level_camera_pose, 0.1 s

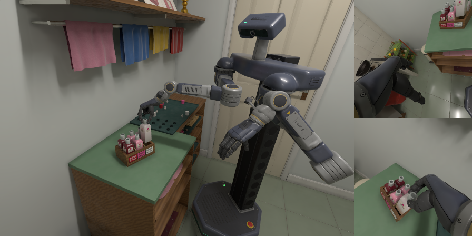R -158 459 863, -13 97 -22, -97 -8 25, 15, tips 15 30 124, 23 59 126, 7 61 125, -10 42 56, -22 42 51. L 238 414 558, 0 100 0, 96 0 28, 96, tips 15 12 123, 21 -106 124, 4 -106 125, -13 -107 122, -28 -104 102. Base. Camera 678, 2 45 89, 100 -4 0
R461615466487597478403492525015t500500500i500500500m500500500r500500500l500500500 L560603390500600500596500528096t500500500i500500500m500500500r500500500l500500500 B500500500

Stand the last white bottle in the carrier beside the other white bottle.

R461616466486597478404492526000t502519494i498491497m499492496
